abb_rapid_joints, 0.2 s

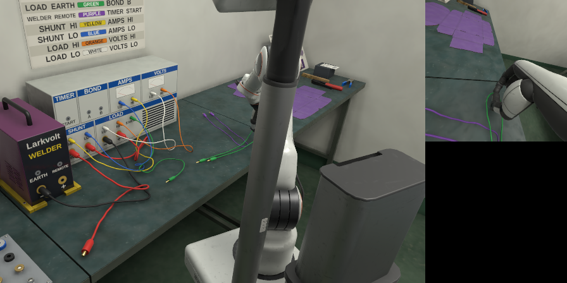R joints 26 27 96 -59 48 91, 631 -381 33, 21 0 -98, -6 -100 -1, 0, tips 25 57 154, 27 73 157, 9 64 89, -15 61 79, -31 60 72. Torso joints 410. Base. Camera -440 486 717, 75 -44 -49, -47 -88 8
MoveAbsJ [26.0,26.9,96.2,-59.5,48.0,90.8], vmax, fine, tool0;
g_MoveTo 0.0;
Set_thumb [24.5,57.0,154.1];
Set_index [27.2,72.9,156.8];
Set_middle [9.4,64.1,88.6];
Set_ring [-14.7,61.0,79.0];
Set_little [-31.3,59.8,71.9];
Set_torso [409.7];
Set_base [0.0,0.0,0.0];

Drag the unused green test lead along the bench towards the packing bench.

MoveAbsJ [27.7,30.8,93.9,-60.0,44.1,91.5], vmax, fine, tool0;
Set_thumb [26.2,70.7,147.1];
Set_index [29.6,58.9,147.8];
Set_middle [9.4,63.4,89.1];
Set_ring [-14.7,61.2,78.8];
Set_little [-30.4,59.4,72.4];
